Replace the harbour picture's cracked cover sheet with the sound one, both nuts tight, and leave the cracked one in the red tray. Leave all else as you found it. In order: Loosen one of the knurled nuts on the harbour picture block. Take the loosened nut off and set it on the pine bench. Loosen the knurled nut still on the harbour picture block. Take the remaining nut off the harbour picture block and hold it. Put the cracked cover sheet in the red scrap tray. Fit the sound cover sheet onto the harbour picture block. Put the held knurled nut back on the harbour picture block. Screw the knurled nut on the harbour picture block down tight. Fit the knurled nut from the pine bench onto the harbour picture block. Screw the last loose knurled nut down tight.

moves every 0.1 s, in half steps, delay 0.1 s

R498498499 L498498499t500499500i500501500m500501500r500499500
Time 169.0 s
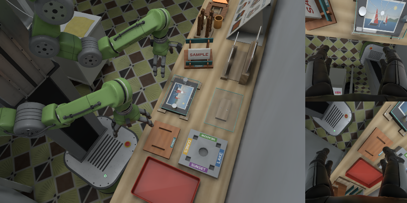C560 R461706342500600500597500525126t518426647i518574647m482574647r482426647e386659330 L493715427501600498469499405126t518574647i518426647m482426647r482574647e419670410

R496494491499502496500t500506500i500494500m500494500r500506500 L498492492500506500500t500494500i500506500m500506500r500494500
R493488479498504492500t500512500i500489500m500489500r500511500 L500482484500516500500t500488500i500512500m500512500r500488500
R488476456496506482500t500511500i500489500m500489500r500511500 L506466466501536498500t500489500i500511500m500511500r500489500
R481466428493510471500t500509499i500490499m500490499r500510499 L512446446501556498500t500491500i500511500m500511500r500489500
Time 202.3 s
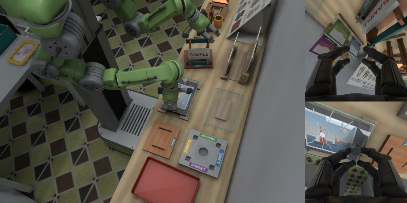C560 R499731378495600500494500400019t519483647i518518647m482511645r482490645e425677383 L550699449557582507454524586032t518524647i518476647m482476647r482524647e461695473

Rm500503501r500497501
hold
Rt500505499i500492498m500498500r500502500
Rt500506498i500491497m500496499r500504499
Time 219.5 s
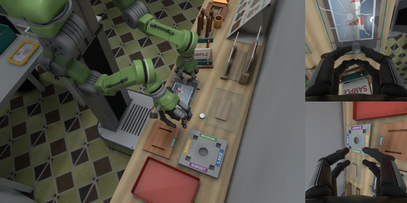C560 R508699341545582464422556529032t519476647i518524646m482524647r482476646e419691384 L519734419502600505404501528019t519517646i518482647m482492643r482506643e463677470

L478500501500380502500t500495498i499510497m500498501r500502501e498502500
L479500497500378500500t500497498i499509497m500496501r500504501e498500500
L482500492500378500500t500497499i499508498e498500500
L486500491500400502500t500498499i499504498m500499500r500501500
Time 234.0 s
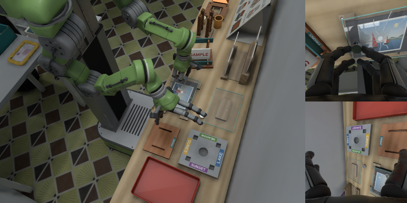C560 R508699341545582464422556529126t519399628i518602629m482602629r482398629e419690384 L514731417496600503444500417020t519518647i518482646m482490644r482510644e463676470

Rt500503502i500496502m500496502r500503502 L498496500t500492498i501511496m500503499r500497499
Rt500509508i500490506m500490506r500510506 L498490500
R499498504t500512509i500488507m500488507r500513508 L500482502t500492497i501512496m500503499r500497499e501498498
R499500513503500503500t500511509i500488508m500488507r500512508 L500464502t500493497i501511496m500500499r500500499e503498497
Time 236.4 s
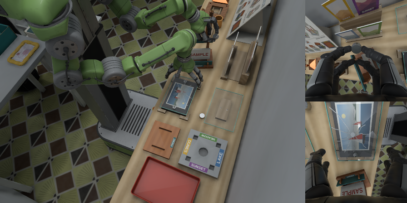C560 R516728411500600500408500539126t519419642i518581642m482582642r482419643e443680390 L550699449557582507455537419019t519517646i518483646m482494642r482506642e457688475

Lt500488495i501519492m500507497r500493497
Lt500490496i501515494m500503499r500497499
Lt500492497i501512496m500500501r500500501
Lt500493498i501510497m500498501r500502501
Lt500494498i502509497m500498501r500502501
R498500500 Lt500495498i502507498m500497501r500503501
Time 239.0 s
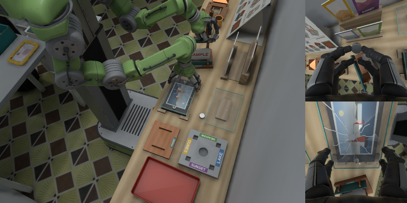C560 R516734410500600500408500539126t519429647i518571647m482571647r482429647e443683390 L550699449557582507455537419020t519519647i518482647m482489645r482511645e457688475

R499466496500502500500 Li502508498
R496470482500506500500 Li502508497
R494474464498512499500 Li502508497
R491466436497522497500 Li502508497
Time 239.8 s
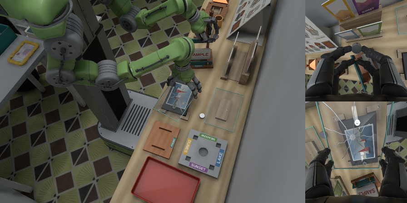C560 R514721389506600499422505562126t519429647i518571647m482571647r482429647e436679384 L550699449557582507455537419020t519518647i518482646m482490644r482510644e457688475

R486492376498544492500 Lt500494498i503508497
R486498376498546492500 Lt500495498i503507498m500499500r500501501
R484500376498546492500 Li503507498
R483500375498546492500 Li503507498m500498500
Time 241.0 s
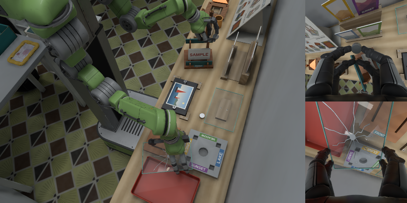C560 R506720311521597491508507599126t519429647i518571647m482571647r482429647e440684364 L550699449557582507455537419020t519518646i518482646m482492643r482508643e457688475

R488498394504538489500 Li503515494m500505498r500495498
R489500406504532491500 Li503515494
R490500420502528491500 Li503515495
R492500440501522494500 Li503515495
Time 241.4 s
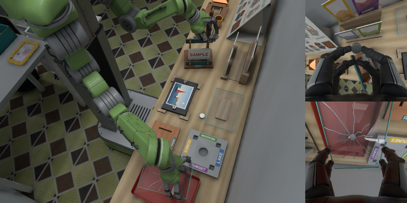C560 R504720289525596489534501594126t519429647i518571647m482571647r482429647e443683353 L550699448557582507455537419019t519518646i518483646m482494643r482507643e457688475

R495498462501514496500 Li503515495
R498498484 Li503515495m500503499
Lt499491497i503514495r500497499
R499496502498502500500 Li503514495m500502499r500498499
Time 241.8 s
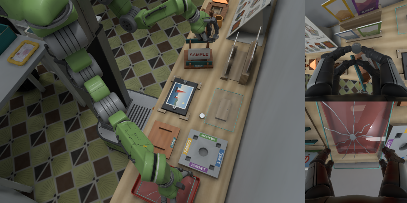C560 R503720282527596488542499591126t519429647i518571647m482571647r482429647e444682350 L550699448557582507455538419019t518518646i518483646m482493643r482507643e457688475

R499496502 Lt500491497i503513495
Li503513495
Lt500492498i503512496m500501500r500499500
Li503512496
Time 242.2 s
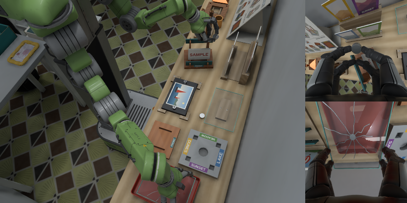C560 R503720282527596487542500591126t519429647i518571647m482571647r482429647e444682350 L550699448557582507455538419019t518518646i518483646m482493643r482507643e457688475

Li503512496
Lt500493497i503510496m500499500r500501500
R499496504 Lt500494498i503508497m500497501r500503501
Lt500496498i503506498m500496501r500504501
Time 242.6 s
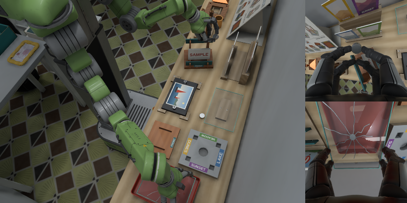C560 R503720282527596487542500591126t519429647i518571647m482571647r482429647e444682350 L550699448557582507456538419020t518518647i518483646m482492643r482508643e457688475

Li503506498
Lt500494498i503509497m500501500r500499500
Lt500490497i503513495m500506498r500494498
R497500505 Lt500486495i503519492m500511495r500489495
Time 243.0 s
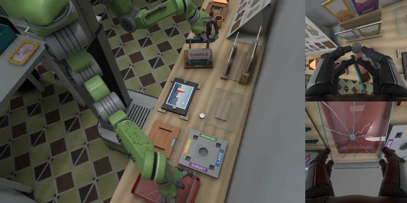C560 R503720282527596487542500591126t519429647i518571647m482571647r482429647e444682350 L550699448557582507456538419020t518518646i518483646m482492644r482509644e457688475

R494502510 Lt500487495i503518493m500509496r500491496
R491512512 Lt500490496i503516494m500504498r500496498
R491524514 Lt500491497i502513496m500501500r500499500
R493534512 Lt500493497i502511496m500499500r500500501
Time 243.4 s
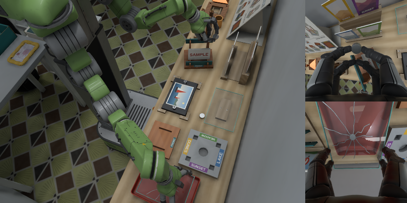C560 R502723284527596487542500591126t519429647i518571647m482571647r482429647e442684353 L550699448557582507456538419019t518518646i518483646m482494643r482506643e457688475

R496540507 Lt500493498i502510497r500501501
R499536502 Lt500494498i502509497m500498501r500502501
R498530500t500525505i500461505m500460505r500541505 Li502509497
R499520502t500512503i500482505m500481505r500519505 Li502509497
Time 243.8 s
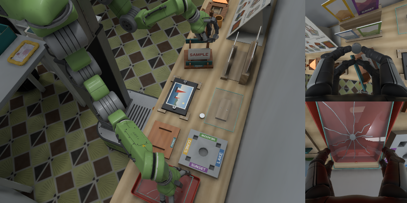C560 R501731285527596488542500591126t519429647i518571647m482571647r482429647e441687354 L550699448557582507455538419020t518518647i518483646m482492644r482508644e457688475

R499510502t500499500i500501500m500500501r500500501 Lt500494498i502508497
Rm500501500r500499500 Li502508497m500499500r500501500
Rt500499500i500501500m500501500r500499499 Lt500495498i502508497
Rt500499500i500501500m500501499r500499499 Li502508497m500499500r500501500
Rt500497499i500502499m500502499r500497499 Lt500494498i502509497m500501500r500499500
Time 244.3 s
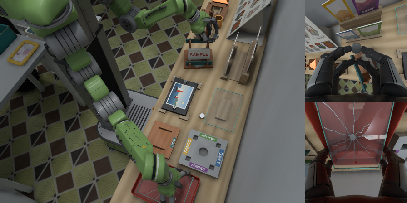C560 R501732285527596487542500591126t519426647i518574646m482574647r482427647e441687354 L550699448557582507456537419020t518518647i518483646m482491644r482509644e457688475

Rt500495497i500505497m500505497r500494497 Lt500491497i502512496m500504498r500496498
Lt500489496i502514495m500506497r500494497
Rt500497498r500497498 Lt500490496i502514495m500504498r500496498
Rt500501500i500500501m500500501r500501500 Lt500491497i502513496
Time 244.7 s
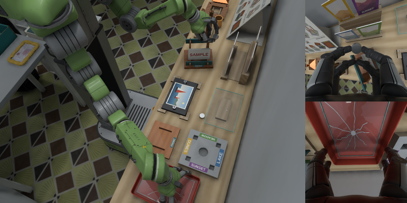C560 R501732285527596487542500591126t519422644i518578644m482578644r482421644e441687354 L550699448557582507456538419019t518518646i518483646m482493642r482507643e457688475

Rt500497498i500503498m500503498r500498498 Li502513496m500502500r500499500
R498494500 Li502513496
R499482502 Li502512496m500501500
R501468504500498500500 Lt501493498i502511496m500499500r500499500
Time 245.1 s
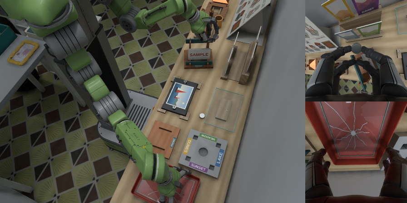C560 R501732285527596488542500591126t519419642i518580643m482580643r482420642e441687354 L550699448557582507456538419019t518518646i518483646m482493643r482507643e457688475

R508458519496486501500r500499500 Li502510497r500501501
R516454535492474502500 Lt500494498i502508497m500498501r500502501
R526462560487454505500 Li502507498m500498501r500503501
R537476582483436508500 Lt500495498i502507497m500497501
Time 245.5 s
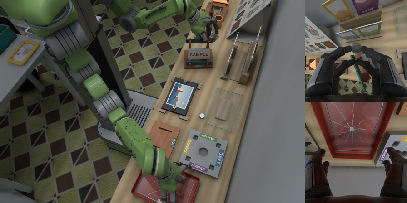C560 R504723290528595487530504595126t519418642i518581642m482581642r482418642e441686357 L550699448557582507456538419020t518518647i518483646m482492644r482508644e457688475

R547488598479424509500 Li502506498r500502501
R551494605478416509500 Li502507497r500501500
R552498609476412510500 Lt500493498i502510497m500502499r500498499
R552500611476412510500 Lt500491497i502513495m500506498r500495497
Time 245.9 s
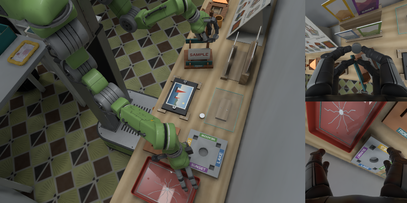C560 R514721310528595488473520594126t519418642i518581642m482581642r482419642e441686367 L550699449557582507456538419020t518518647i518482646m482489644r482510644e457688475

R554500611478416509500 Lt500490496i502514494m500507497r500494497
R556500608480418511500 Li502514495m500504498
R559504603484430512500 Lt500491497i502512496m500502499r500498500
R564508600491446512500 Li502513496
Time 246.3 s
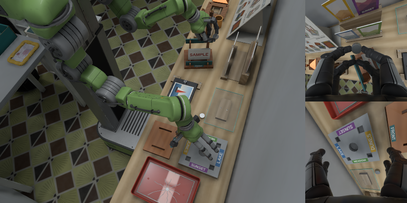C560 R526722333527596488423529557126t519418642i518581642m482581642r482419642e444685373 L550699449557582507456538419019t518518646i518483646m482493643r482507642e457688475

R571514594499466515500 Li502513495
R576518591505484519500 Li502512496m500501500
R580522588509494521500 Lt500492497i502511496r500499499
R581522586511500520500 Lt500493498i502510497m500499500r500501500
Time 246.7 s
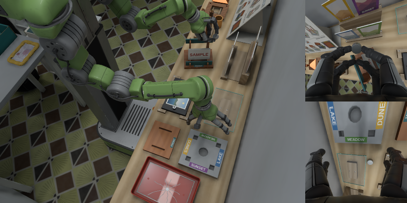C560 R541725353516598492409518538126t519418642i518581642m482581642r482419642e460680375 L550699449557582507456538419019t518518646i518483646m482493643r482507643e457688475

R575520577510502518500 Li502509497m500499500
R563514568508502517500 Li502509497
R544510549507502511500 Li502509497
R528504531503502505500 Lt500493498i502509497
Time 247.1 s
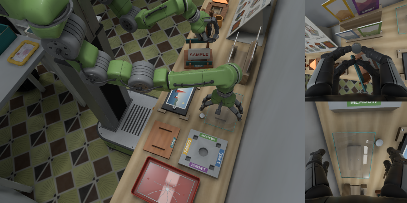C560 R556730369502600498408502539126t519418642i518581642m482581642r482419642e479671378 L551699449557582507456538419020t518518647i518483646m482492643r482508643e457688475

R513502513502502501500 Li502509497
Lt500494498i502509498m500499501r500501501
R498498499502500500500 Li502508498
Li502508498m500498501r500502501
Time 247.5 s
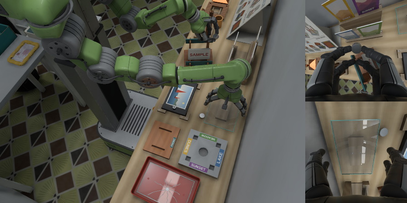C560 R559730372500600500408500539126t519418642i518581642m482581642r482419642e482669378 L550699449557582507456537419020t518518647i518483647m482491644r482508644e457688475

Lt500495499i502506498m500498501r500503501
Lt500496499i502505498m500497501r500504501
Lt500497499i502505498m500496501
Li502504499m500496501r500503501
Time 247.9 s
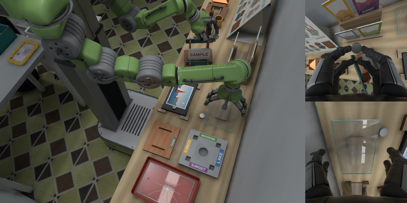C560 R559730372500600500408500539126t519418642i518581642m482581642r482419642e482669378 L550699449557582507455537419020t518518647i518482647m482489645r482512645e457688475

Li502505498m500498500r500501500
Lt500494497i502507497m500502499r500498499
R498500499 Lt500493497i502510496m500506498r500495498
R497500497 Lt500491497i502512496m500508498r500493498
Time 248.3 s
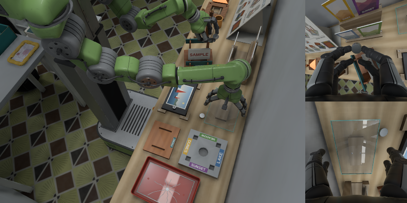C560 R559730372500600500408500539126t519418642i518581642m482581642r482419642e482669378 L550699449557582507455537419020t518518647i518482646m482488645r482512645e457688475

Lt500488495i502518493m500511495r500489495
Lt500487495i502518493m500509496
Lt500489496i502516494m500504498r500495498
Lt500490497i502514495m500502499r500497499
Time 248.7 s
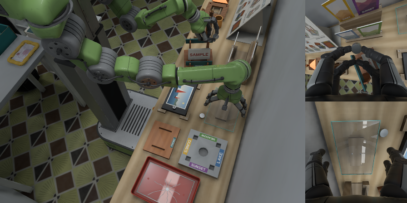C560 R559731371500600500408500539126t519418642i518581642m482581642r482419642e482669378 L550699449557582507455537419019t518517646i518483646m482494642r482506642e457688475

R498502500 Lt500491497i502513496m500501500r500499500
R498510500 Lt500492497i502512496m500501500r500499500
R498520500 Lt500493497i502511496m500499500r500501500
R496532499 Lt500494498i502509497r500501501
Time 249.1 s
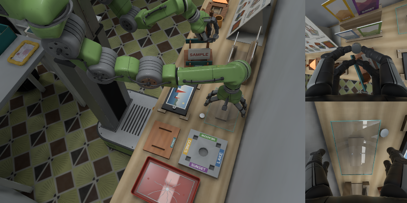C560 R559732371500600500408500539126t519418642i518581642m482581642r482419642e482670378 L550699449557582507455537419019t518518646i518483646m482493643r482507643e457688475

R498538499 Li502508497m500498501r500502501
R498536499 Lt500492498i502510497m500501500r500499500
R498528499t500505503i500497502m500497502r500504502 Li502511496
R498518500t500511505i500492505m500492505r500509505 Lt500493498i502510497m500501500r500499500
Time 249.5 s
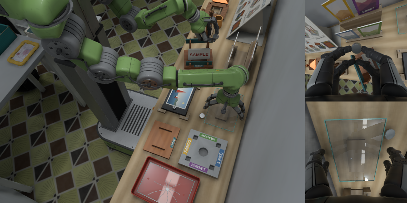C560 R559740371499600500408499539126t519418642i518581642m482581642r482419642e482672378 L550699449557582507455537419019t518518647i518483646m482492643r482508644e457688475

R498510500t500511504i500490504m500490504r500511504 Lt500494498i502508498m500498501r500502501
Rt500502501i500498501m500498501r500501501 Lt500496498i502506498m500496501r500504501
Rt500506502i500486504m500486504r500513504 Lt500497499i502505499m500495502r500505502
Rt500519505i500469507m500469507r500531507 Li502504499m500495501r500505501
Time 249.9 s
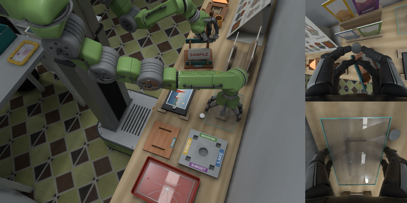C560 R559742371500600500408500539126t519427646i518575645m482574646r482426646e482672378 L550699449557582507455537419020t518518647i518482647m482490644r482510644e457688475

Rt500530505i500452505m500452505r500548505 Lt500495498i502507498m500499500r500501500
Ri500455505m500455505r500545505 Lt500494498i502509497m500503499r500497499
Rt500526505i500458505m500458505r500542505 Lt500492497i502512496m500506498r500494498
R496496499t500524504i500461505m500460505r500539504 Lt500491497i502514495m500507497r500493497
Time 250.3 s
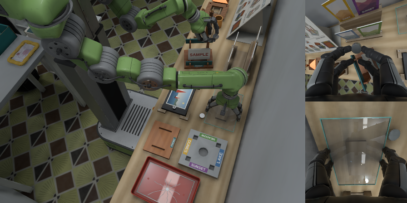C560 R559742371500600500408500539126t519430647i518572647m482571647r482429647e482672378 L550699449557582507455537419020t518518647i518482647m482489645r482511645e457688475

R496490499t500523504i500463505m500462505r500537505 Li502512495
R492478502t500522504i500465505m500464505r500535505 Lt500493498i502510496m500501500r500499500
R481464508t500520504i500467505m500466505r500533505 Li502509497m500499501r500501501
R465456516t500519504i500468506m500468506r500531505 Lt500494498i502508497m500498501r500502501
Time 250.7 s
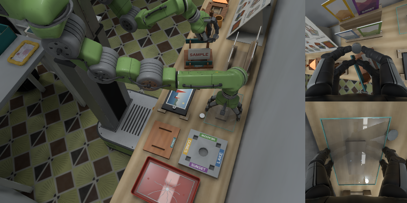C560 R558739372500600500408500539126t519429647i518572647m482571647r482429647e480673378 L551699449557582507455537419019t518518647i518483646m482493643r482507643e457688475

R440458524i500469506m500469506r500530505 Li502507498m500498501r500502501
R417466533t500518504i500470506m500470506 Lt500495498i502506498m500497501r500503501
R399480544r500529505e412528518 Li502506498m500497501r500503501
R390490548e402526519 Li502506498e502502500
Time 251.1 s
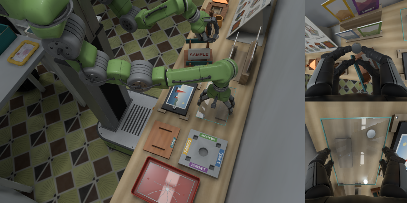C560 R544731377501600500408501539126t519429647i518572647m482572647r482429647e464679382 L550699449557582507455537419020t518518647i518483646m482490644r482510644e457688475

R386498549r500530505e397524516 Lt500494498i502508497m500501499r500499499e503508497
R388504548 Lt500492497i502511496m500504498r500496498
R401506543 Lt500491497i502513496m500506498r500494498
R418510535 Lt500490497i502514495m500506498r500494498
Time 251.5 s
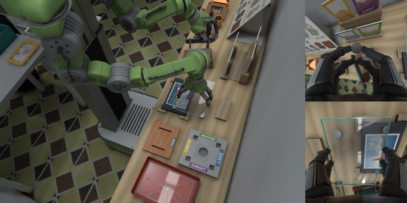C560 R521731388501600500408501539126t519429647i518572647m482572647r482429647e443684385 L550699449557582507455537419019t518518646i518483646m482491643r482509643e457689475

R438512527 Li502514495
R457512518 Lt500492497i502512496m500501500r500499500
R476508510 Lt500494498i502509497m500498501r500502501
R487506505 Lt500495498i502507498m500496501r500504501
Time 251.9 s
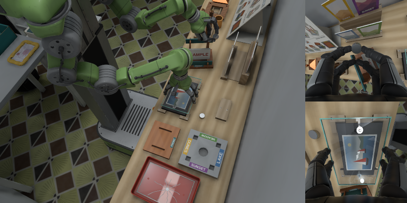C560 R510733393500600500408501539126t519429647i518572647m482572647r482429647e434686385 L550699449557582507455537419019t518518647i518483646m482493643r482507643e457689475

Lt500496498i502505498m500495501r500505501
R496500501 Li502505498m500496501r500504501
Lt500494498i502507497m500500501r500501500
Lt500491497i502513496m500506498r500494498
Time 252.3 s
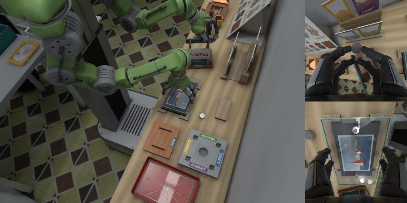C560 R509734393500600500408500539126t519429647i518572647m482572647r482429647e434686385 L550699449557582507455537419020t518518646i518482646m482488644r482512645e457689475

Lt500486495i502519492m500513494r500487494
Li502520492m500512494
Li502518493m500507497r500493497
Lt500489496i502515494m500504499r500496499
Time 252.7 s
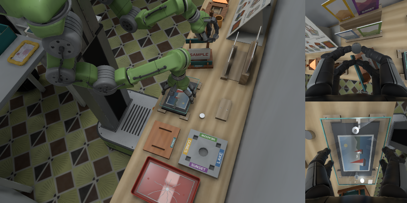C560 R509734393500600500408500539126t519429647i518572647m482572647r482429647e434686385 L550699449557582507455537419018t518517646i518483646m482494642r482506642e457689475

Lt500491497i503513496m500501500r500498500
Lt500492497i503512496m500501500r500499500
R498500500 Lt500493498i503510497m500499500r500501500
R500504500 Lt500494498i503509497m500498501r500502501
R500508500 Li503508498m500498501r500502501
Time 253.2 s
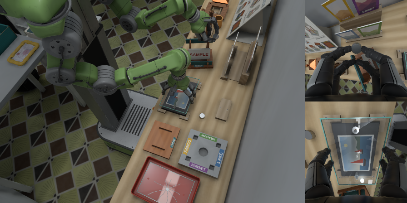C560 R509734393500600500408500539126t519429647i518572647m482572647r482429647e434686385 L550699449557582507455537419019t518518647i518483646m482493643r482507643e457689475

R498512500 Lt500494498i503507498m500498501r500502501
R498512500 Lt500495499i503507498m500498501r500502501
R498510500 Li503507498m500497501r500502501
R498506499 Lt500496499i503506498r500502501
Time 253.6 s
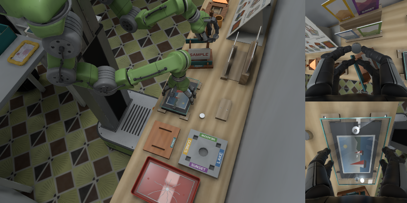C560 R509737393500600500408500539126t519429647i518572647m482572647r482429647e434687385 L550699449557582507455537419020t518518647i518482647m482490644r482510644e457689475

Li502505499m500497501r500503501
R498500500 Lt500497499i502504499m500497501r500503501
Li501503499m500497501r500503501
Lt500498499i501503499r500503501
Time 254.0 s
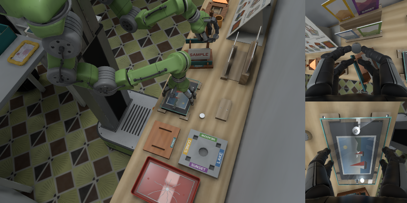C560 R509738393500600500408500539126t519429647i518572647m482572647r482429647e434687385 L550699449557582507455537419020t518518647i518482647m482487645r482512646e457689475

Li501503499
Lt500497499i501505499r500500499
Rt500511503i500482504m500481504r500518504 Lt500495499i501507498m500503499r500497499
Rt500502501i500497501m500497501r500503501 Li501507498
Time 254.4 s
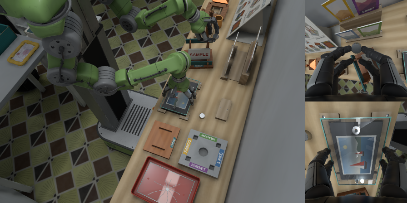C560 R509738393500600500408500539126t519429647i518572647m482572647r482429647e434687385 L550699449557582507455537419021t518518647i518482647m482486646r482514646e457689475

Rt500499500i500501500m500501500r500499500 Li501507497m500502499
Rt500499500i500501500m500501500r500499500 Li501506498
Rt500499500i500501500m500501500r500499500
Rt500498499i500502499m500502499r500498499 Lt500496498i501505498m500499500r500501500
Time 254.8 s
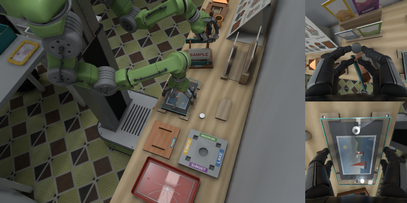C560 R509738393500600500408500539126t519427647i518574646m482574646r482427646e434687385 L550699449557582507455537419020t518518647i518482647m482488645r482512645e457689475

Rt500494497i500505497m500505497r500494497 Lt500497499i501504499m500498501r500502501
Li501503499m500497501r500503501
Lt500496499i501505499m500500501r500500499
Li501506498r500499499
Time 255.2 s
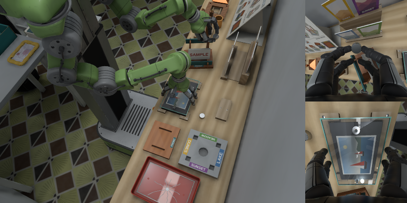C560 R509738393500600500408500539126t519421644i518579644m482578644r482422644e434687385 L550699449557582507455537419021t518518647i518482647m482487646r482513646e457689475

Li501506498m500501499
Li501505498m500500499
Li501504499m500499500r500501501
Li501505498m500500501r500500501
